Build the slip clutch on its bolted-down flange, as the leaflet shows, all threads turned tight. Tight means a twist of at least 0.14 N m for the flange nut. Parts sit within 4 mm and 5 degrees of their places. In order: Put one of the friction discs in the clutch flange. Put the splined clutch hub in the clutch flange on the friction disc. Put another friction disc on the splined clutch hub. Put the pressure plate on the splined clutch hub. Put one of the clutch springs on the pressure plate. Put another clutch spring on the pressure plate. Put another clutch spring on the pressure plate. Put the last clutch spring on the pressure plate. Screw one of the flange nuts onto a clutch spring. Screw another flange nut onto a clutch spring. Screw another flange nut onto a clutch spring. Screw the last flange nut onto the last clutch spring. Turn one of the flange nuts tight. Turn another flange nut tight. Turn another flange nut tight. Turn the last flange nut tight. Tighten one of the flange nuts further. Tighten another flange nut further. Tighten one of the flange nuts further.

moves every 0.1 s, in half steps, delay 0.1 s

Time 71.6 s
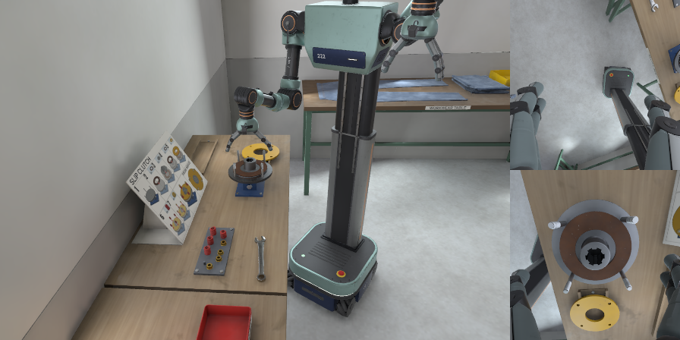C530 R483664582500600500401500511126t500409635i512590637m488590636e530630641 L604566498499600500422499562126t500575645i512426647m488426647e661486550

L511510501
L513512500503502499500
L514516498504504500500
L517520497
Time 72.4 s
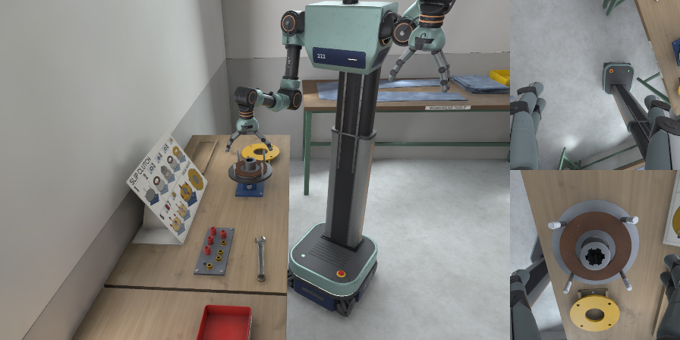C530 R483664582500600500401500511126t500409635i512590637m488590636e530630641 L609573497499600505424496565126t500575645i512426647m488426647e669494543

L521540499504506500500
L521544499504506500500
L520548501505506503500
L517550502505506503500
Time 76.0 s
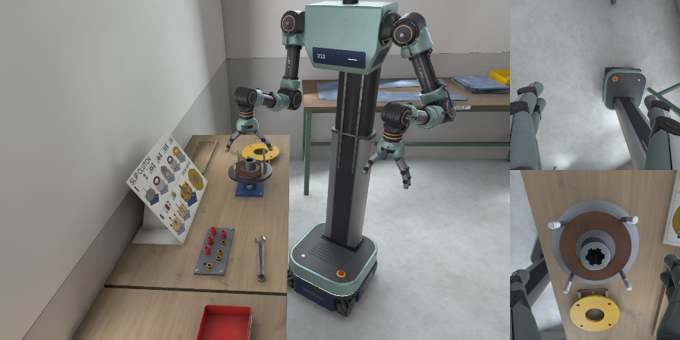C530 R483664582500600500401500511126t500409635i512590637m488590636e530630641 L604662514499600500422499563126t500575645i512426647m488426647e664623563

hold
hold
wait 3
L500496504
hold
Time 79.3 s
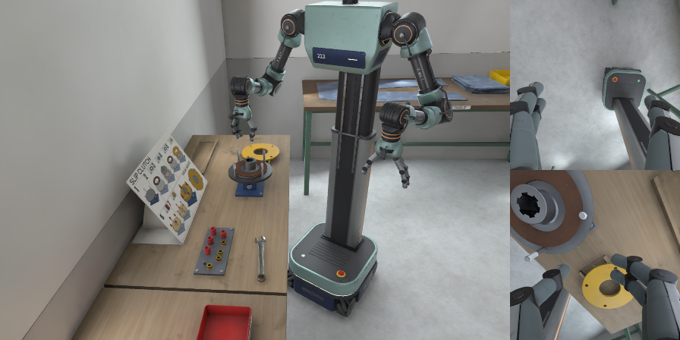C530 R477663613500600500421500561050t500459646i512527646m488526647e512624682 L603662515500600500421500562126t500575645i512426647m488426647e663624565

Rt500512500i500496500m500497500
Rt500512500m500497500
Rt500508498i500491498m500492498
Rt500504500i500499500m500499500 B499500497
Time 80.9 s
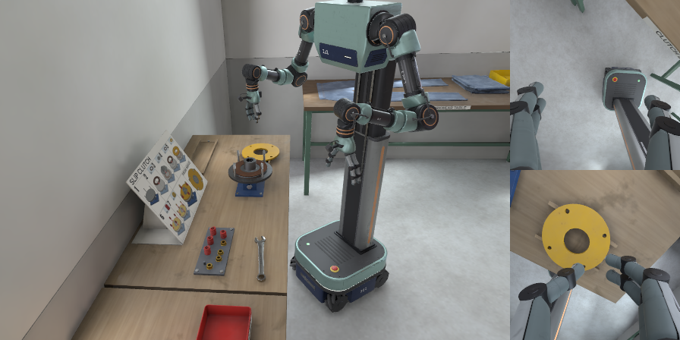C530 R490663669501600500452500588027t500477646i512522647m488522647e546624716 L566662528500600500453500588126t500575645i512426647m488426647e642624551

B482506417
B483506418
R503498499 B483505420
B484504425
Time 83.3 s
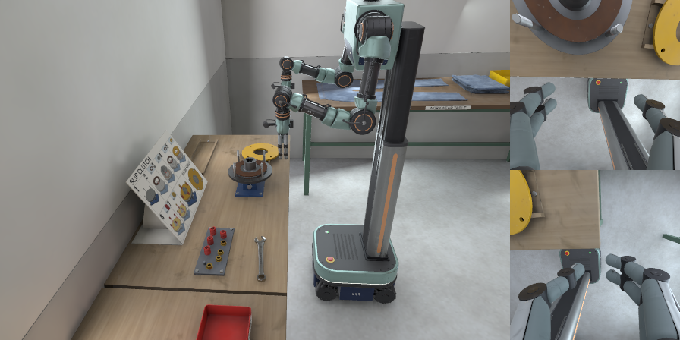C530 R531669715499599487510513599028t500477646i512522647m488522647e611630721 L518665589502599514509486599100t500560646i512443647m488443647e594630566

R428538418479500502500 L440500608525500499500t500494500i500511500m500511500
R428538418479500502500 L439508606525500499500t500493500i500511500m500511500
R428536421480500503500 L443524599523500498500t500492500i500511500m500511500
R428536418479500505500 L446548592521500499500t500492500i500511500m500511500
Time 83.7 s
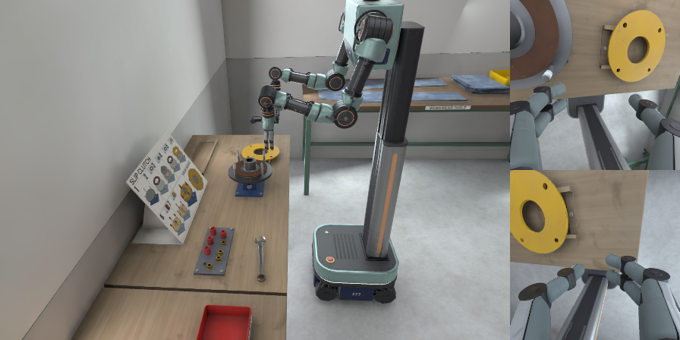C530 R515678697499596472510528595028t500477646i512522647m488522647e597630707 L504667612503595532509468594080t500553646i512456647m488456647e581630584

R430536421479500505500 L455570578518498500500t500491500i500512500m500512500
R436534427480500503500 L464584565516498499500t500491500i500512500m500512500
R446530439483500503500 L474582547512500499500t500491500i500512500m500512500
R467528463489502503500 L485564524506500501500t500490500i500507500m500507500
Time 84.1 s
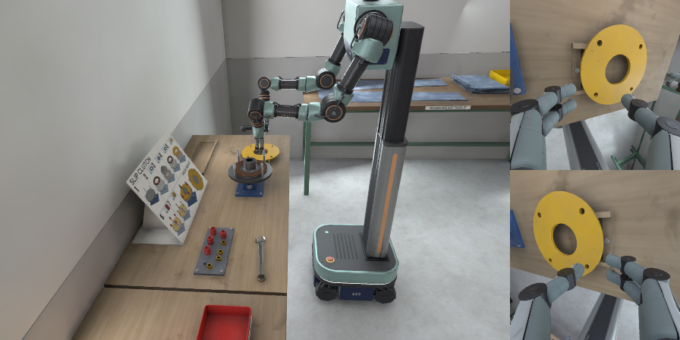C530 R500686680497591458508542590028t500477646i512522647m488522647e583626700 L494682629505590543508456590056t500542646i512469647m488469647e572626593

R486526484 L497542510t500489500i500506500m500506500
R500516496499500502500 L504520502501498503500t500488500i500504500m500504500
Lt500494499i500502499m500502499
Lt500491497i500509498m500509498
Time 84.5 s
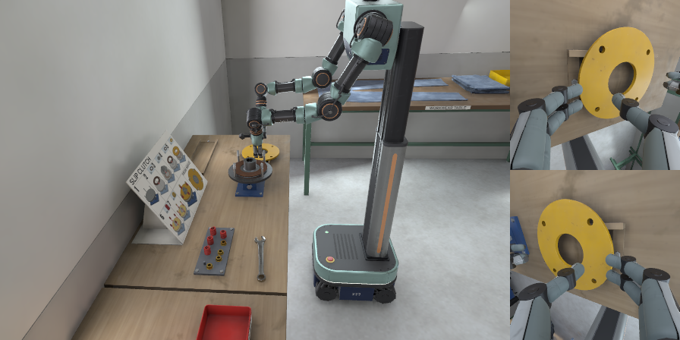C530 R497691676496589455508545589028t500477646i512522647m488522647e578624699 L493690631504589545509455589036t500530646i512476647m488476647e569624593

Lt500496500i500501500m500501500
L501500498t500492498i500505499m500505499
Lt500483494i500511496m500511496
R502504501 L502506501t500499501i500498501m500498501
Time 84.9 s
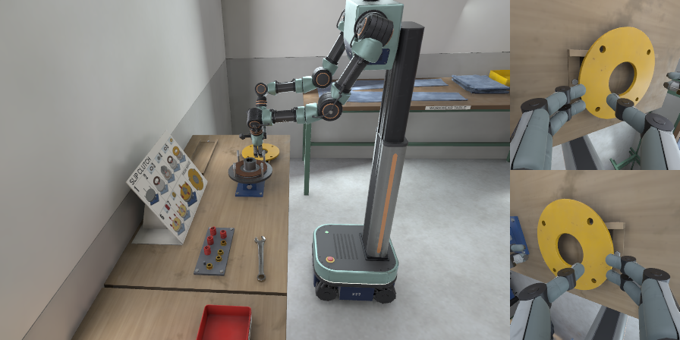C530 R497691676496589455508545589028t500477646i512522647m488522647e578624699 L493690631504589545508455589024t500522644i512481646m488481646e569624593

R502518501 L500518504
R502532501 L500532504
R502542501 L498540504t500504501
R503542499 L499540502
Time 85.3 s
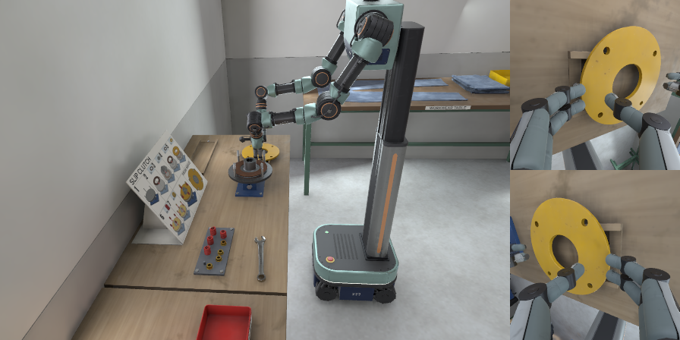C530 R497696677496589455508545589028t500477646i512522647m488522647e577623699 L493695632504589545508455589026t500522646i512479647m488479647e567623594

R501536498 L501536503500500500500i500499500m500499500
R503522495 L503524504
R502508487 L506510510
R502500483500500500500 L505500516m500499500
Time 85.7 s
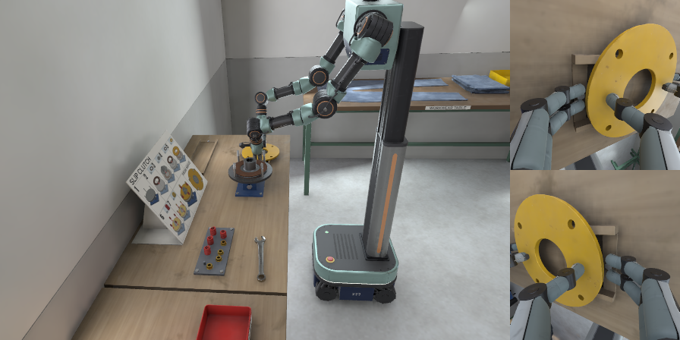C530 R497703676496589455508545589028t500477646i512522647m488522646e574622700 L492702632504589545508455589027t500523645i512479646m488479646e564621594

R501498480m500499500 L506500519
R498498481m500498500 L504500522
R498498479 L505498525i500501500
R498496474i500496499m500495500 L506498528
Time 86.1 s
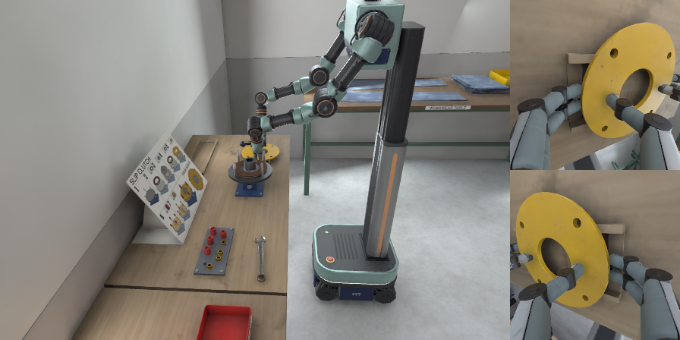C530 R497702674496590456509544589031t500477646i512526647m488526647e573621698 L492702634504590544508456589031t500523645i512475647m488474647e564621595

R497496471 L505498530i500505499m500506499
R498496470i500492499m500491499 L507498530i500508499m500509499
R497496467i500489499m500488499 L506498532i500511499m500511499
R497498467i500486498m500485498 L506500532i500514498m500514498
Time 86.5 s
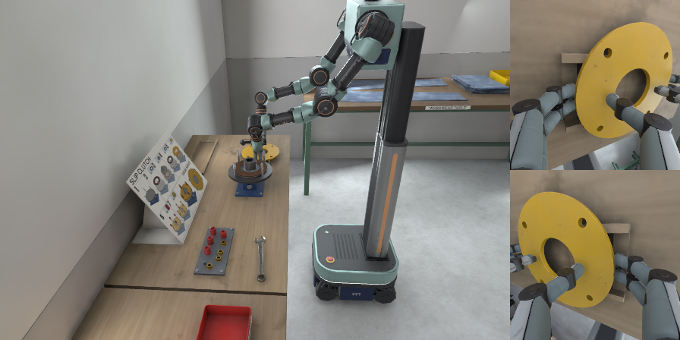C530 R497701673496590457509543590037t500477646i512531648m488531648e573621697 L493701636503591542508458590037t500523645i512469647m488468647e564621597

Ri500483497m500482497 L506500532i500516498m500517498
R498492477493500501500i500482496m500481496 L505492521i500516497m500517497
R499476484492500503500i500483496m500482496 L503474515509500500500t500491497i500509498m500509498
R502458483490500502500i500482496m500481496 L504458513509500500500t500482493i500513496m500513496
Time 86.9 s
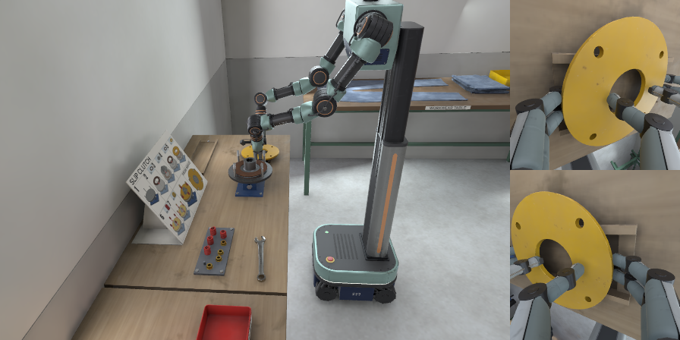C530 R496702671497590457509544590034t500477646i512529648m488529648e574621696 L493701638504590544508456589034t500524646i512473647m488473647e564621598

R503444486487500503500i500481495m500480495 L506446514509500500500t500476490i500518494m500518494
R505440487487500503500i500480495m500479495 L509444514509500500500t500480492i500521494m500521494
R500440487489500503500i500480494m500479494 L507444513509500500500t500482492i500525493m500525493
R498442486490500502500i500479494m500478493 L504448513507500499500t500487495i500523494m500523494
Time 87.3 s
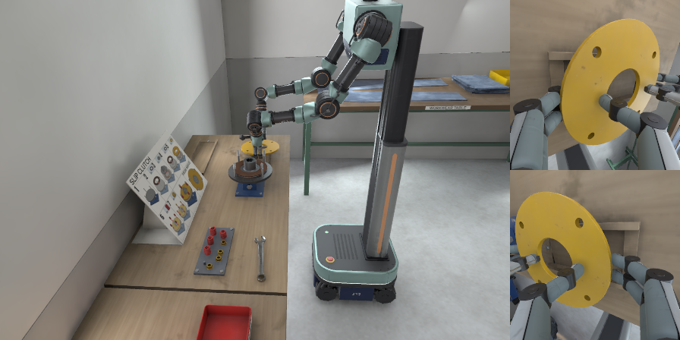C530 R497693671496587452509548587032t500477646i512527648m488527648e577623697 L493692638504587550508450586023t500513642i512473645m488473646e567623596

R499450484490498502500i500479494 L503458513507500499500t500488495i500521494m500521494
R499462484i500479493m500478492 L502468514t500489495i500516496m500516496
R499474488495500502500 Lt500490496i500513497m500512497
Lt500492497i500511498m500510498
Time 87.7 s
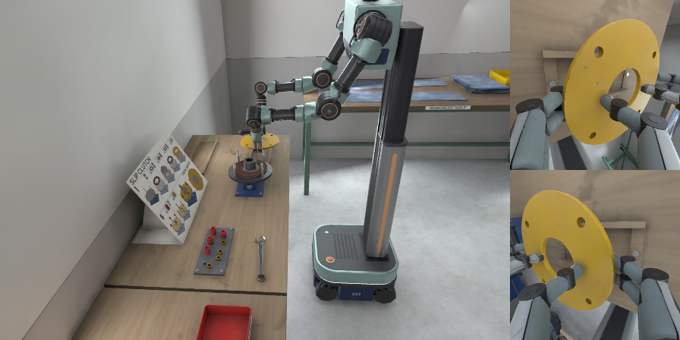C530 R496687671496585448508552585027t500477646i512520646m488520646e578624697 L493686638505584554507446584022t500515643i512476645m488476645e569624595

Lt500494498i500510498m500510498
Ri500486495m500486495 Lm500511498
R500484491496500503500t500508498i500492498m500492498 L504488505500502500500t500490497i500517496m500516497
R499480497490500502500t500516494i500490497m500490497 L504484500507502499500t500489496i500518495m500517496
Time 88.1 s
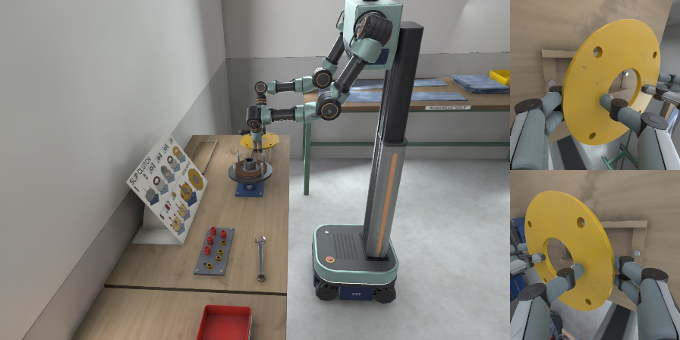C530 R497686670496584447509553584025t500477646i512518645m488518645e579624698 L493686638505584555507445583024t500515642i512474646m488474646e569624595

R501472503486500502500t500522491i500485495m500485495 L503476495512500499500
R501460507485500503500t500517493i500484494m500484494 L502464492513500500500t500487494i500514496m500514496
R502454510485500503500i500482493m500482493 L500452491513500500500
R503448513486500502500t500508497 L501448489513500500500
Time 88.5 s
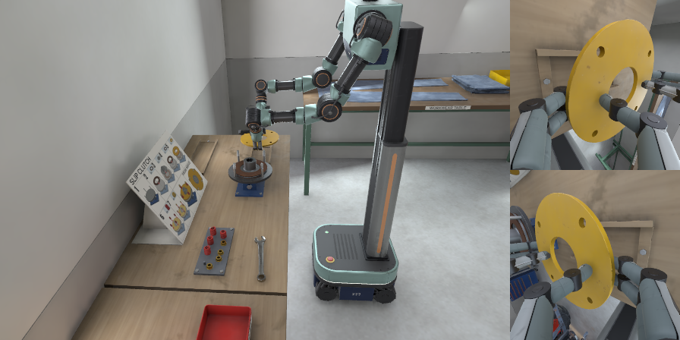C530 R496681671494578437508563577012t500488642i512517645m488517645e579624701 L493681637506577564507436577015t500513642i512480644m488480645e569624591

R504448513487500503500 L503446486512500499500t500492497
R504446513487500503500t500508497i500486494m500486494 L502444483512500499500t500490497i500513496m500512496
R504448513486500502500 L502448483513500500500m500512496
R504452513486500502500 L501452485513500500500i500512496m500512496
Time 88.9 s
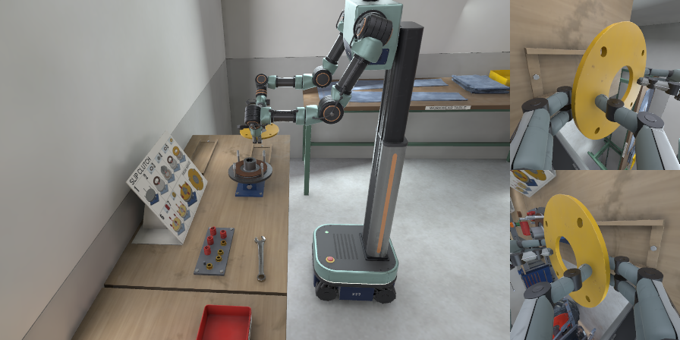C530 R496671672493569428507572569008t500488642i512512645m488512645e580625706 L493671636507569572506428569008t500508641i512483645m488483645e569625586

R503460515490500502500i500489495m500489495 L500460487510500498500
R504468513 L500468487t500492497
R503478511 L503480490i500511495
R504488505t500511496i500486494m500486494 L503488495
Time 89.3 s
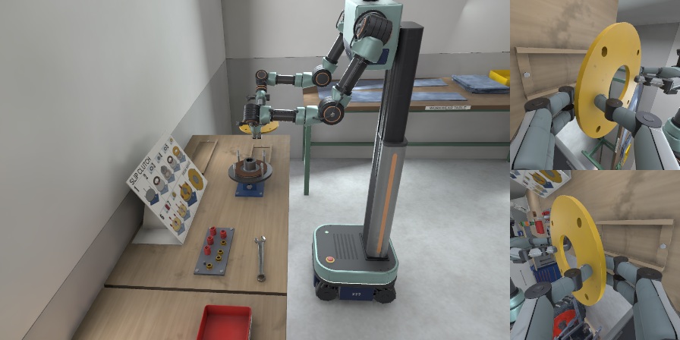C530 R496665673493564424507577564006t500488642i512512645m488512645e580625709 L492664635508564577505423564006t500508641i512484645m488484645e569625583

R504492502t500511497 L504492497m500511495
Rt500510497 Li500512495
Ri500485493m500485493 L504492497499500502500m500512495
Ri500484492 Lt500494498
Rm500484492
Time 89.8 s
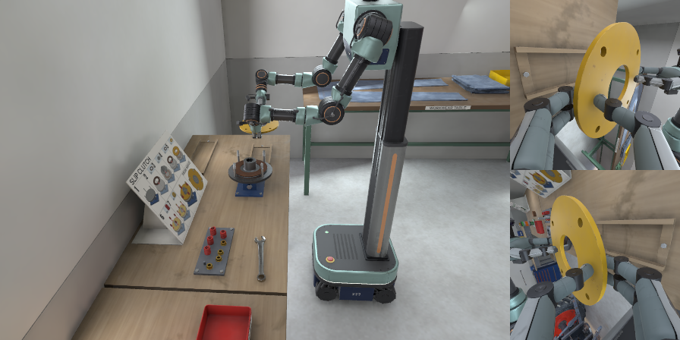C530 R496664673493564424507577564006t500490643i512513646m488513645e580625709 L493664635507564577505423564006t500507641i512484646m488484646e569625583

Li500513494 B500503500
Lm500513494 B501511500
B501523500
R503494495502500501500 B502536499
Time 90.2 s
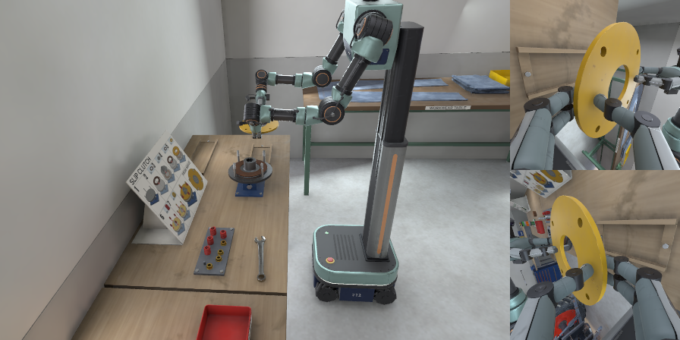C530 R496664672493564424507577564006t500490643i512513646m488512645e580625707 L492664633507564576506423564006t500507642i512484646m488484646e569625582

R503490490t500508497 L499494484 B503548499
Lt500495498 B504556500
B504561500
R503494499 B504565500
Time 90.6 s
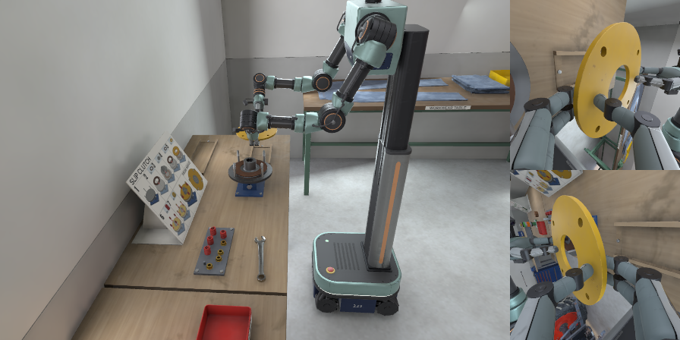C530 R493664650493564424507577564006t500490643i512512646m488512645e577625689 L489664612508564577506423563006t500507642i512484646m488484646e565625563

B504566499
Li500514494 B503565499
B503558499
B503554500
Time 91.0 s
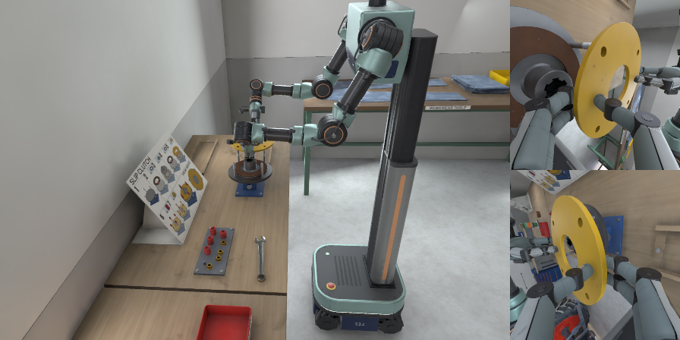C530 R488664623493564424507577564006t500490643i512512646m488512645e573625662 L484664584508564577506423563006t500507642i512484646m488484646e561625536

B503545500
B502535500
Rt500507497i500483491m500483491 B501523500
B501511500
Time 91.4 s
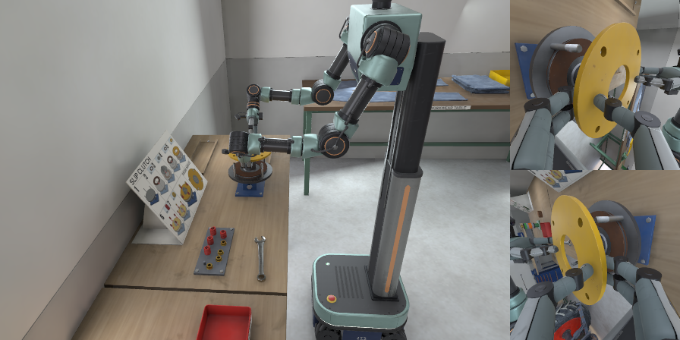C530 R485664604493565424507576564006t500490643i512512646m488512645e570625642 L481664566508563577506423563006t500507642i512484646m488484646e558625516

hold
hold
hold
hold
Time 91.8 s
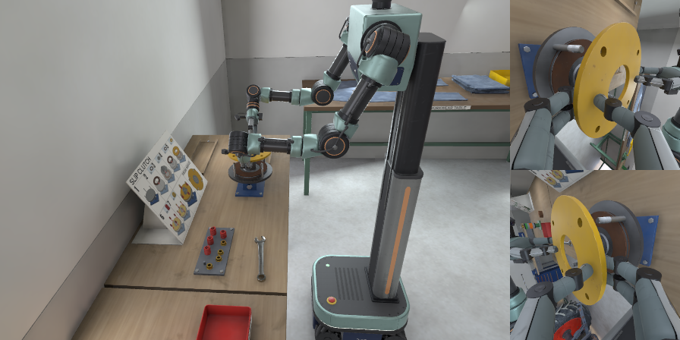C530 R485664605492564424507577564006t500489643i512512645m488512645e570625640 L481664566508564577506423564006t500507642i512484646m488484646e557625514

Lt500496499
hold
hold
Rt500507498
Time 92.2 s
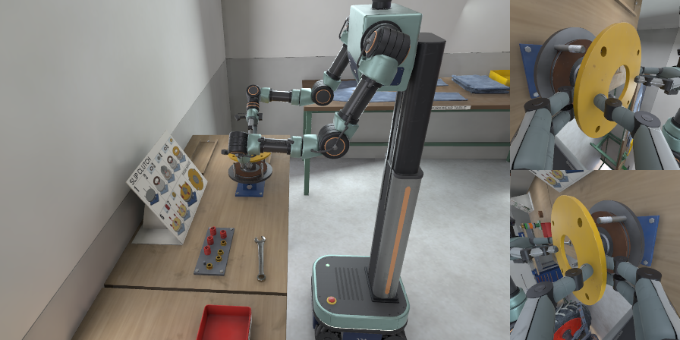C530 R485664604493564424507577564006t500489643i512512645m488512645e570625639 L481664565508564577506423563006t500507642i512484646m488484646e557625514

hold
R505494503500500500500 L504494500500500500500
R504504500499500502500 L504500497499500502500
R504514497496500503500 L503508495496500503500
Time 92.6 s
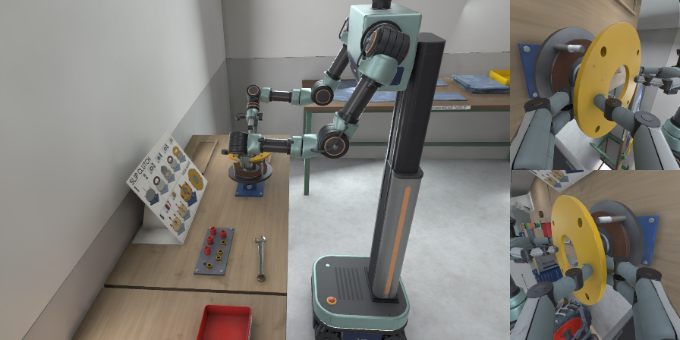C530 R485664604492564423507577563006t500489643i512512645m488512645e570625639 L481664566508563577506423563006t500507642i512484646m488484646e557625514

R505520496 L505514496494500504500
R504520497496500503500 L505514496494500504500t500497499i500514493m500514493
R504512500 L504506497
L503498499497500501500
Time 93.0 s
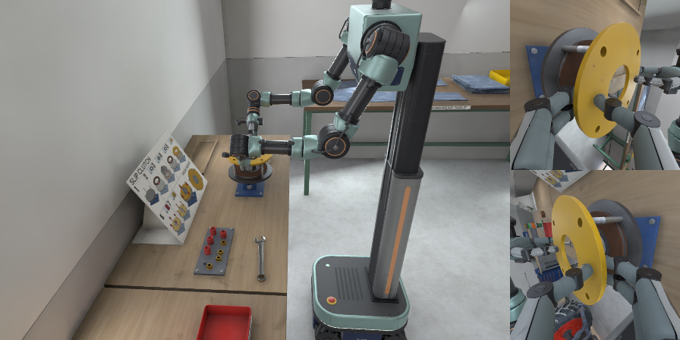C530 R485669603492561421506579561006t500489643i512512645m488512645e570625640 L481668565506566575507425565006t500507642i512484646m488484646e558625514

hold
hold
hold
R504494500503500499500 L504492497497500501500
R503494499 L504494497
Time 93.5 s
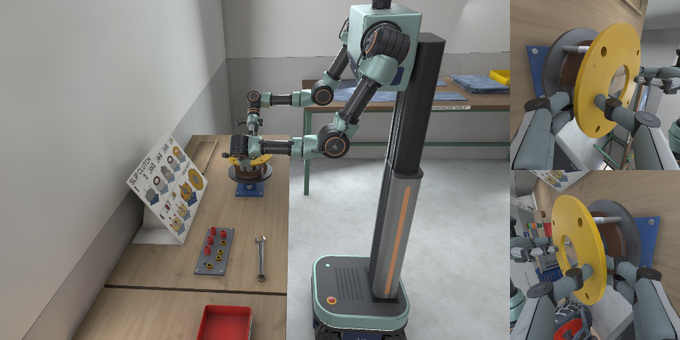C530 R485670603491561421506579561006t500489643i512512645m488512645e570625640 L481668565507566575507425566006t500507642i512484646m488484645e558625514

R501496498502500501500i500482491m500482491 L505498496
R502500496 L503500495
R504504497 L503502495
R504506500 L504506497
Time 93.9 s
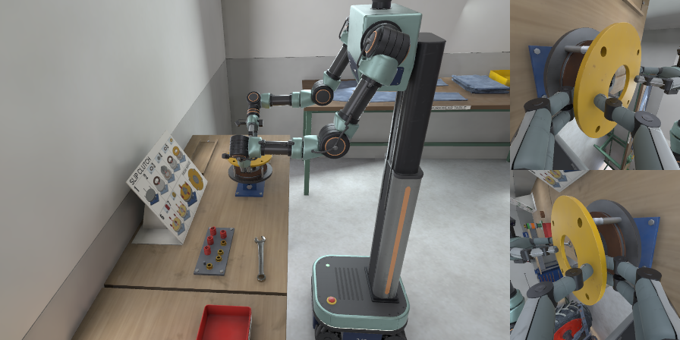C530 R485671603491561421506579561006t500489643i512512645m488512645e569625639 L481669564506566575507425566006t500507642i512484646m488484645e558625514

R504512502 L504512500
R504516502 L504516500
R504520502 L503520499
R504524500 L504526497
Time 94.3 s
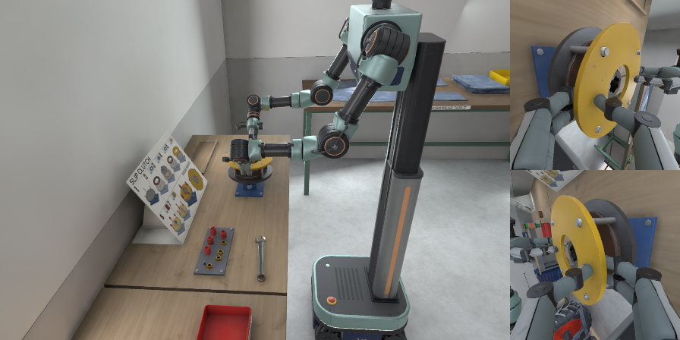C530 R485675603492561421506579561006t500489643i512512645m488512645e569624639 L481673564506566575507425566006t500507642i512484646m488484645e557625514

R504524500 L504524497
R504518500 L504518497
R504506500 L505506498
hold
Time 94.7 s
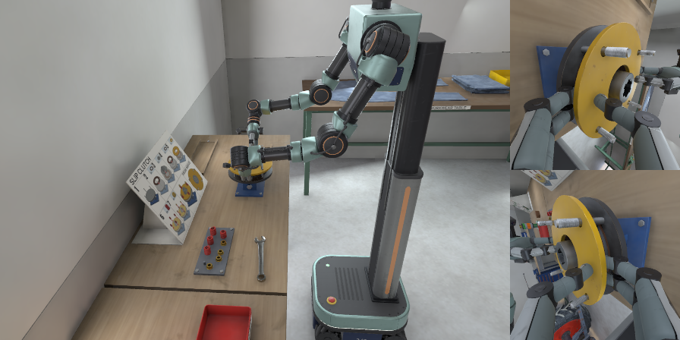C530 R485680603492561421506579561006t500489643i512512645m488512645e567624639 L481679564507566575507425566006t500507642i512484646m488484645e556624514

R504494502i500482490m500482490
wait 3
R504494500
L504492497i500515493m500515493
R504492500
hold
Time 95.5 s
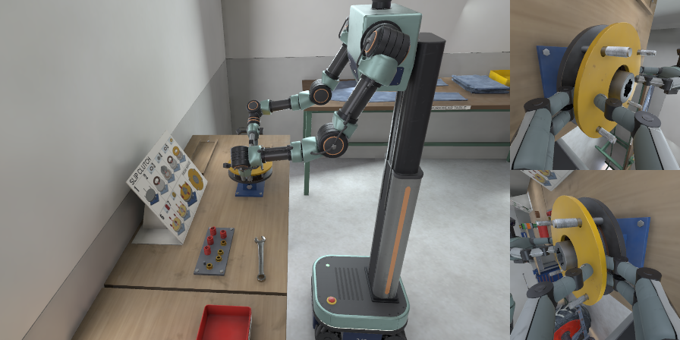C530 R485681603492561421506579561006t500489643i512512645m488512645e567624639 L481679564506566575507425566006t500507642i512484646m488484645e556624514

hold
hold
R504500502t500504499i500489495m500489495 L503500495500500500500t500498500i500509496m500509496
R504502505t500501500i500498499m500498499 L503502490t500499500i500502499m500502499
R504502509t500499500i500501500m500501500 L504502488t500501500i500499500m500499500
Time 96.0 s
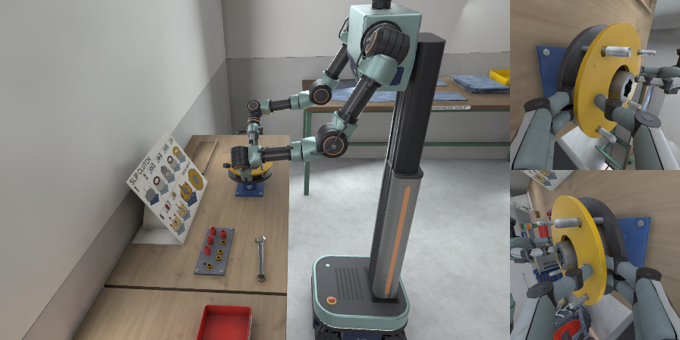C530 R485681603492561421506579561006t500489643i512512645m488512645e567624639 L481680564507566575507425565006t500507642i512484646m488484645e556624514

R505500512t500497500i500502500m500502500 L503502486t500503500i500497500m500497500
R506500514t500496500i500501499m500501499 L502504483t500502500
R503500515t500497500 L502504483
R504498518 L500496482
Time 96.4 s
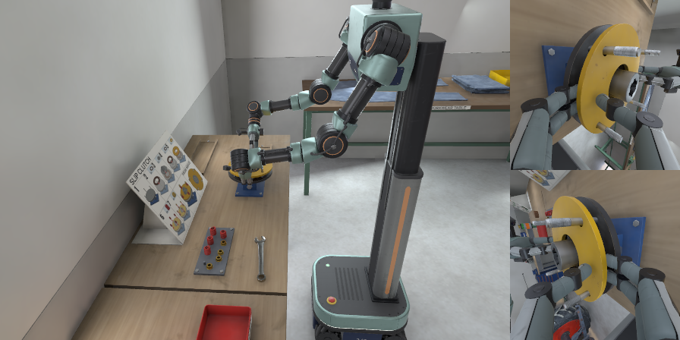C530 R486682604491561422506579561015t500486643i512518647m488518647e567623640 L481681562507566575507425565015t500510642i512478647m488478647e556624513

R505496521i500497498m500497498 L502496479i500504498m500504498
R509494527i500499499m500498499 L499494470
R509490536500500500500t500497501i500501500m500501500 L498486461i500505498m500506498
R508472538t500496501i500503501m500503501 L500470460t500503500m500503499
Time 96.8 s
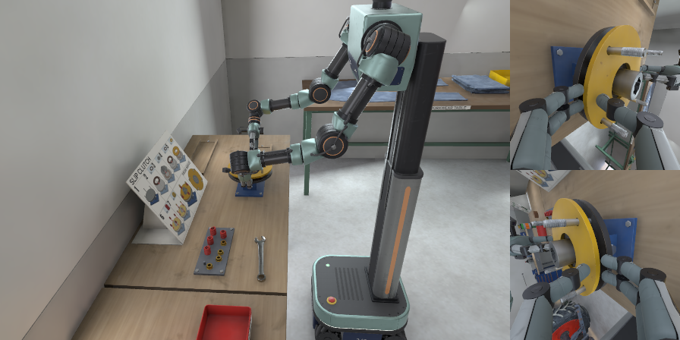C530 R486682609491562422505579561014t500485643i512516645m488516645e567623643 L481681558506566575507425566014t500510642i512479646m488479646e555623510

R506450532t500496501 L500452469t500506502i500501501m500501501
R506446519t500497501i500502501m500502501 L500448482t500508502m500499501
R509452509503500499500t500498501 L504454488497500501500t500507502i500499501m500499501
R525452522512500499500m500501501 L518460469490500502500i500499501m500499501
